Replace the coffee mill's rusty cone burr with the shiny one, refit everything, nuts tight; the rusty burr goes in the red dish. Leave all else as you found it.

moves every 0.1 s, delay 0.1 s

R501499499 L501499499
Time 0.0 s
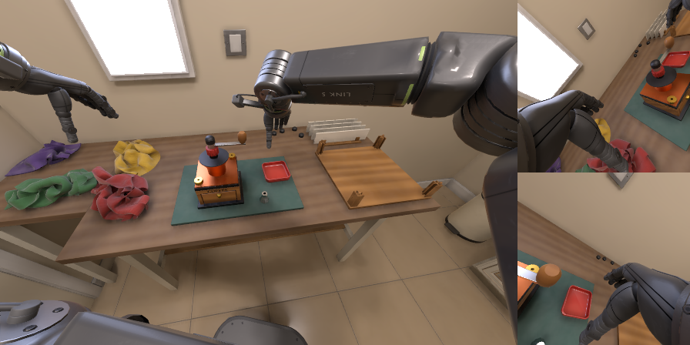C545 R510569359500600500517500599080t513490603i518589604m503590605r489590602l476588586e568515291 L414546332500600500483500401081t513510603i518411604m503410605r489410602l476412586e381522243

R501497499 L501496498
R501490499e499492501 L501490498e500491501
R501480498e499482500 L501481498e500482501
R501472498e499475500 L501472499e500474502
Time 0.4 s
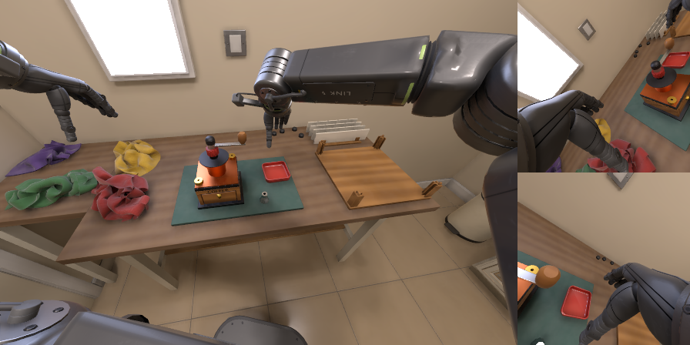C545 R510568359500600500517500599080t513490603i518589604m503590605r489590602l476588586e568515291 L414545332500600500483500401081t513510603i518411604m503410605r489410602l476412586e381521243

R501468498e499473500 L501468499e501472502
R501470499e499474500 L501470499e500473502
R501474499e499475501 L501473499e500474501
R501481499e499477502 L501480499e499477500
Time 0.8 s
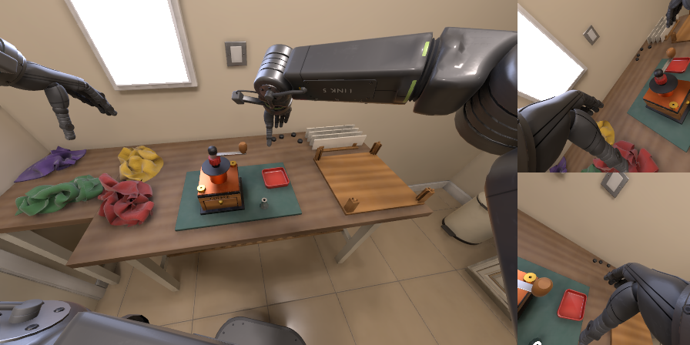C545 R510567359500600500517500599080t513490603i518589604m503590605r489590602l476588586e568515291 L414544332500600500483500401081t513510603i518411604m503410605r489410602l476412586e381521243

hold
hold
hold
hold
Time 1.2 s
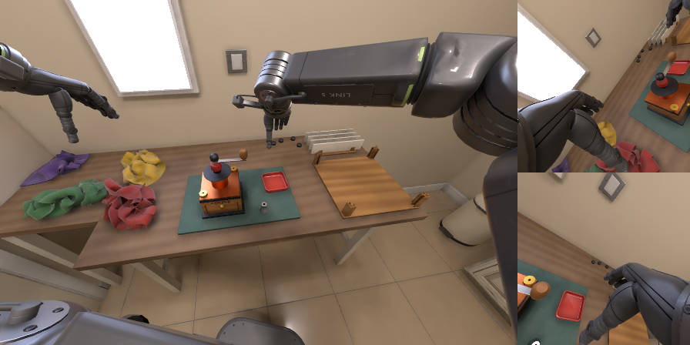C545 R510569359500600500517500599080t513490603i518589604m503590605r489590602l476588586e568515291 L415546332500600500483500401081t513510603i518411604m503410605r489410602l476412586e381521243

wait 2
L500500498500500499500
L499504501500499494500
L499510506500497486500e490524506
L501518513500496477500e486540513
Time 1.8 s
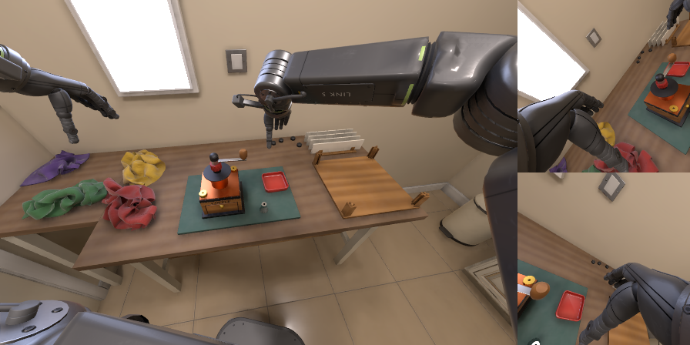C545 R510569359500600500517500599080t513490603i518589604m503590605r489590602l476588586e568515291 L414547333507600500484501401081t513510603i518411604m503410605r489410602l476412586e379525244

R500499499 L509525522499497469500e485553522
L523529530498499465500e489559535
L542528536496502464500e495558547
L560523538494505467500e504551557
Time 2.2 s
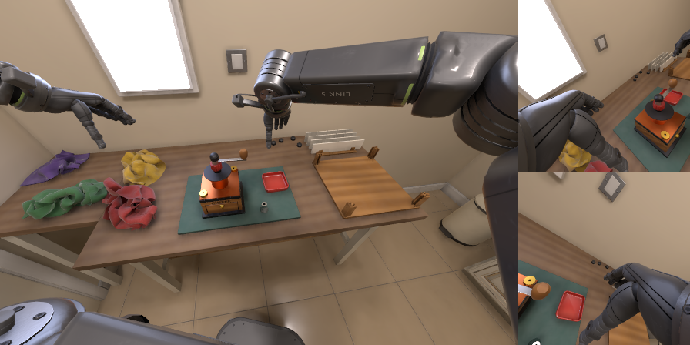C545 R510569359500600500517500599080t513490603i518589604m503590605r489590602l476588586e568515291 L422556342545589498487504401081t513510603i518411604m503410605r489410602l476412586e375543253

Re499501501 L572515537493508472500e513539562
L574507531493509479500e517526560
Re499500500 L569500523495509486500e520512552
L554498514497507492500e517503540
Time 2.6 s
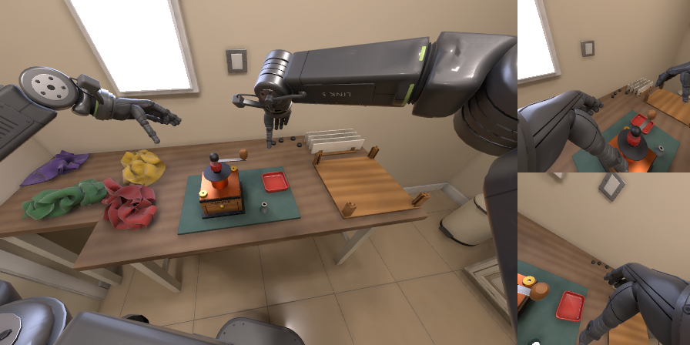C545 R510569359500600500517500599080t513490603i518589604m503590605r489590602l476588586e568515291 L446560354567573485478500402081t513510603i518411604m503410605r489410602l476412586e380554273

L534497507498504495500e512500525
L516498502e506499512
hold
L501499499501500500500
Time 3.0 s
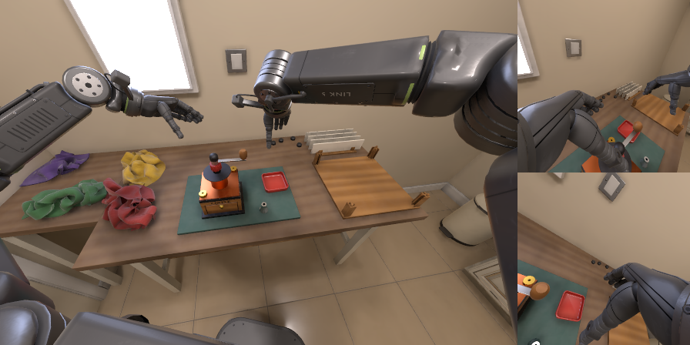C545 R510569359500600500517500599080t513490603i518589604m503590605r489590602l476588586e568515291 L455559356570569481474499403081t513510603i518411604m503410605r489410602l476412586e383554279

hold
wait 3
L501499498
L501499497
hold
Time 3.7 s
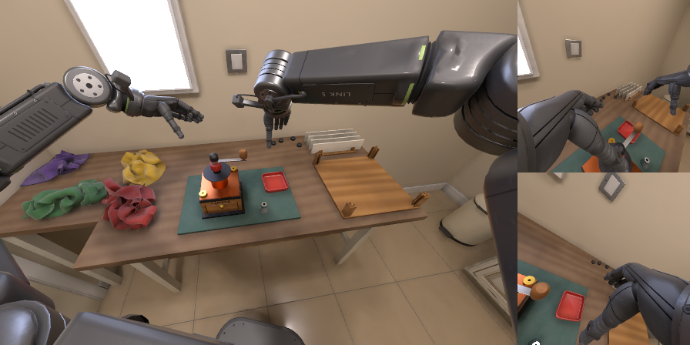C545 R510569359500600500517500599080t513490603i518589604m503590605r489590602l476588586e568515291 L455559356569570482474500403081t513510603i518411604m503410605r489410602l476412586e383554279

L501499497
hold
hold
hold
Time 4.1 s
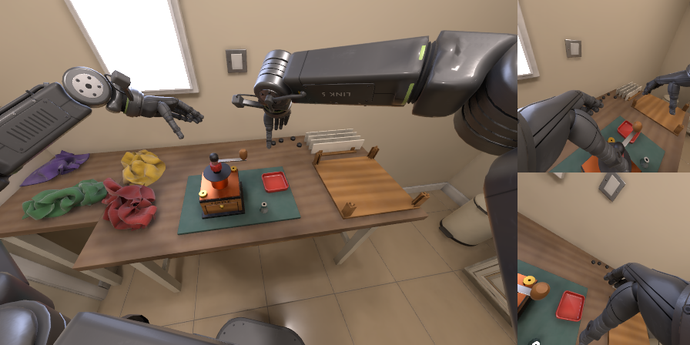C545 R510569359500600500517500599080t513490603i518589604m503590605r489590602l476588586e568515291 L455559355569570482474500403081t513510603i518411604m503410605r489410602l476412586e383554279

hold
R499501497499501503500
R494503493496502510500
R487506488492505519500
R480507482487508528500e516515504
R474505477482512538500e520518504
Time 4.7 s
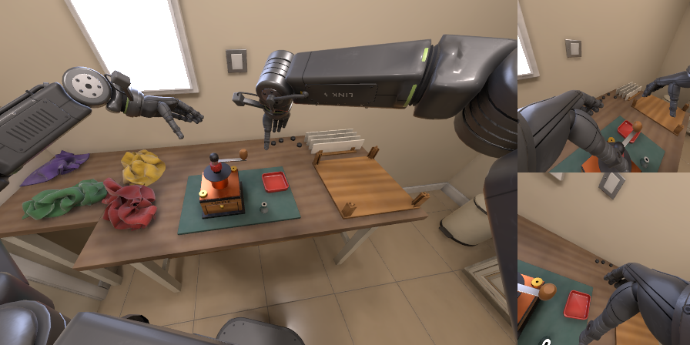C545 R506570356487599494520509598080t513490603i518589604m503590605r489590602l476588586e571518292 L455559355569570482474500403081t513510603i518411604m503410605r489410602l476412586e383554279

R469497473476516547500e526523503
R467485472469521556500e532529502
R470469473462526563500e538535500
R480452479454531568500e541539497
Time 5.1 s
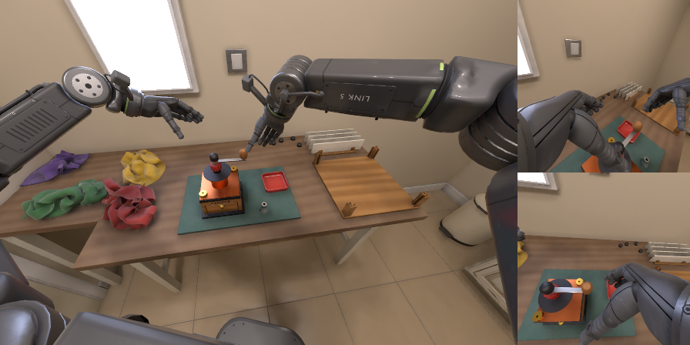C545 R494568347434571476522549584080t513490603i518589604m503590605r489590602l476588586e581526292 L455559355569570482474500403081t513510603i518411604m503410605r489410602l476412586e383554279

R496436488446535572500e545544492
R518424501437537575500e548549486
R545419515430536577500e548549480
R573423527424534579500
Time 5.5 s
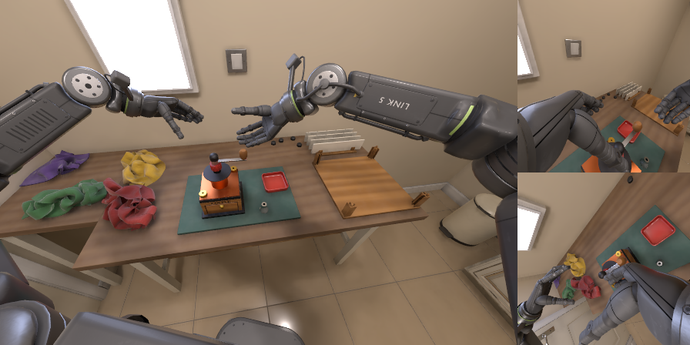C545 R491544344401484496483593531080t513490603i518589604m503590605r489590602l476588586e597541288 L455559355569570482474500403081t513510603i518411604m503410605r489410602l476412586e382554279

R600437535420531581500
R621456537417526582500
R634479532417521583500
R638501523419517584500
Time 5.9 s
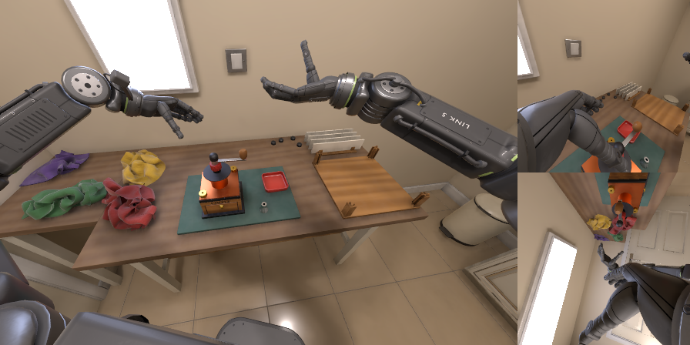C545 R526521359457443570411540478080t513490603i518589604m503590605r489590602l476588586e613556275 L454559355569570482474500403081t513510603i518411604m503410605r489410602l476412586e382554279

R632521509423513584500
R620535494427511583500 L501499499
R602543480433509580500e526514438
R582547472437509575500e520506444
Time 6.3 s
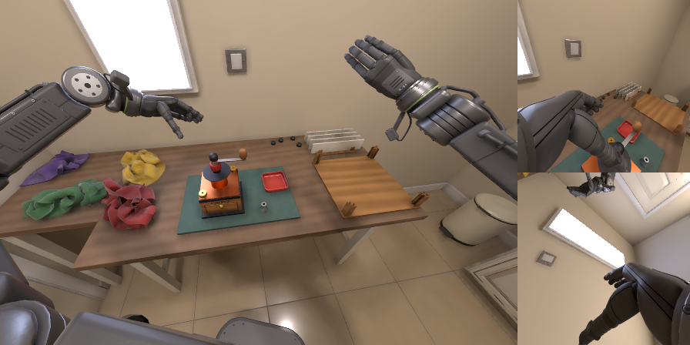C545 R571530364498511599424436506080t513490603i518589604m503590605r489590602l476588586e625563254 L454559355569570482474500403081t513510603i518411604m503410605r489410602l476412586e382554279

R562552471441510567500e514501454
R545554471444510559500e510495463
R532553471447510551500e507493471
R521547468451508545500e505492477
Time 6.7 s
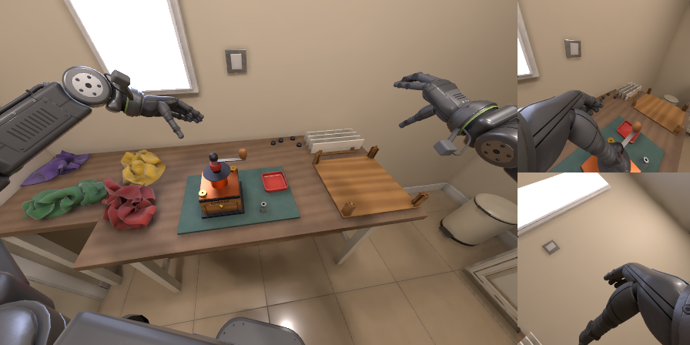C545 R592550354476566571489425565080t513490603i518589604m503590605r489590602l476588586e629562240 L455559356569570482474500403081t513510603i518411604m503410605r489410602l476412586e382554280

R513538466456507539500e504492480
R506529465462505534500e503492483
R502521467468504529500e502494486
R499515471474502523500
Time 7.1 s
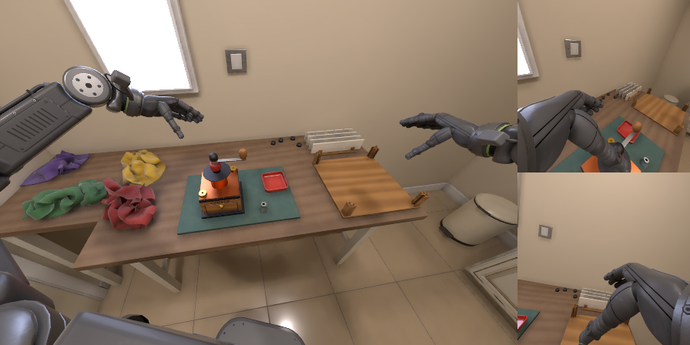C545 R595564342446576537521470593080t513490603i518589604m503590605r489590602l476588586e630559233 L455559356569570482474500403081t513510603i518411604m503410605r489410602l476412586e382554280

R499511477479501517500
R498508483485500512500
R499505490491500507500
hold
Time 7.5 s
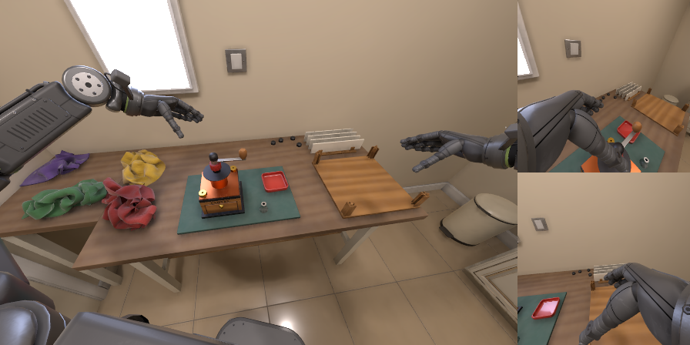C545 R595567334432570520526498597080t513490603i518589604m503590605r489590602l476588586e631558230 L455559356569570482474500403081t513510603i518411604m503410605r489410602l476412586e382554280

hold
hold
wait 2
R500499498
hold
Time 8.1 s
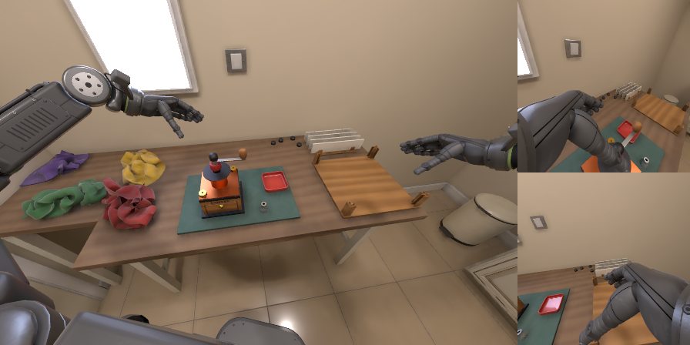C545 R595568333430569518526500597080t513490603i518589604m503590605r489590602l476588586e631558230 L455559356569570482474500403081t513510603i518411604m503410605r489410602l476412586e382554280

hold
R499499498
hold
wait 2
B500499502
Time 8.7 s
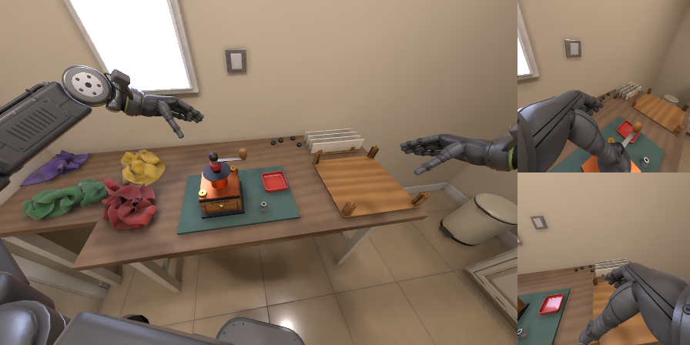C545 R594568333431570518526500597080t513490603i518589604m503590605r489590602l476588586e631558230 L455559356569570482474500403081t513510603i518411604m503410605r489410602l476412586e382554280

B500496510
B501492523
B502487536
B503482548
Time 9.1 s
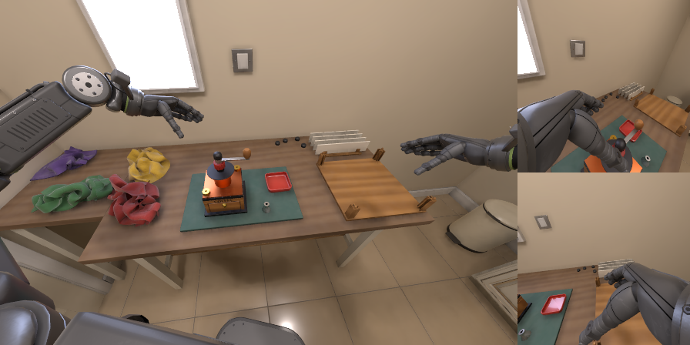C545 R595567333431570519526500597080t513490603i518589604m503590605r489590602l476588586e631558230 L455559356569570482474500403081t513510603i518411604m503410605r489410602l476412586e383554280

B504477559
B505475567
B505473572
B505472575
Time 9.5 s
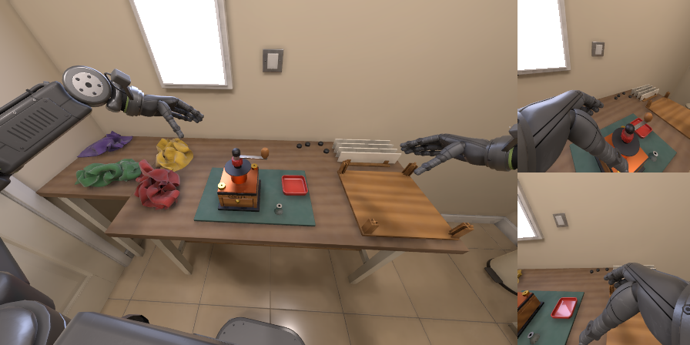C545 R594568333431569518526500597080t513490603i518589604m503590605r489590602l476588586e630558230 L455559356569570482474500403081t513510603i518411604m503410605r489410602l476412586e382554280

B505472576
B505473574
B505474569
B504477562
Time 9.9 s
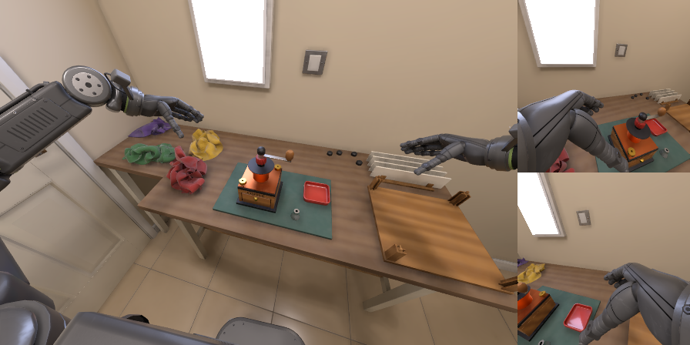C545 R594568333431570518526500597080t513490603i518589604m503590605r489590602l476588586e631558230 L455559356569570482474500403081t513510603i518411604m503410605r489410602l476412586e382554280

B503481552
B502485541
B502489529
B501494515
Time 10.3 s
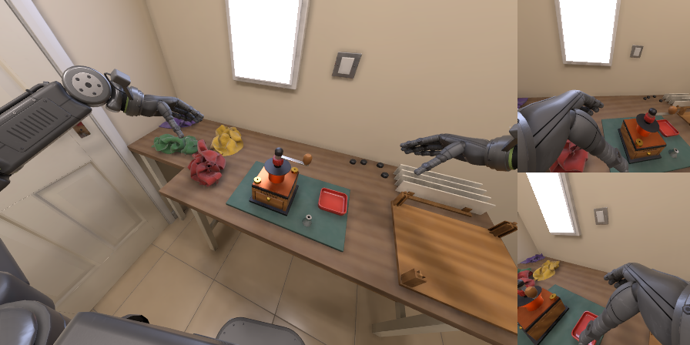C545 R594568333430569518526500597080t513490603i518589604m503590605r489590602l476588586e630558230 L454559356569570482474500403081t513510603i518411604m503410605r489410602l476412586e382554280

hold
hold
hold
hold
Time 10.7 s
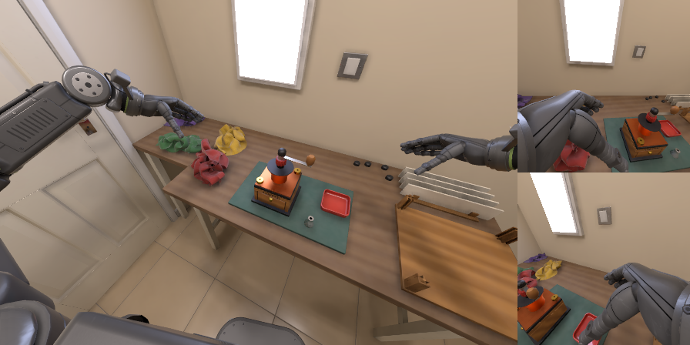C545 R594568333431570518526500597080t513490603i518589604m503590605r489590602l476588586e631558230 L455559356569570482474500403081t513510603i518411604m503410605r489410602l476412586e382554280

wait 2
Lm500501500
Li498500500m500516499r500509501l500502501
Li497500500m500537488r500536496l502520506
Li496500500m501547468r502554473l505545497
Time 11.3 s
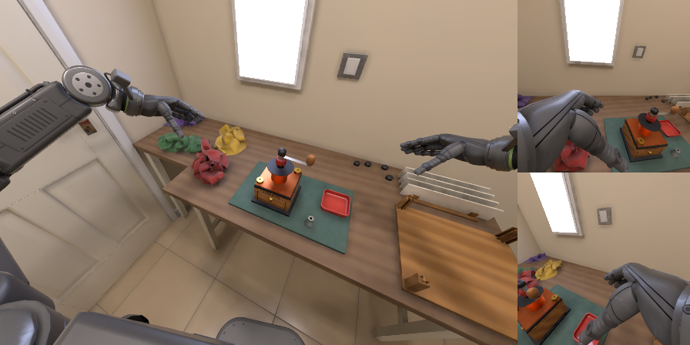C545 R594568333431570518526500597080t513490603i518589604m503590605r489590602l476588586e631558230 L455559356569570482474500403081t513510603i517411604m503421605r489416603l477414587e382554280

Li497500500m502535463r502543457l506551473
Lm501515473r502520462l504532460
hold
Lm500501495l500500488
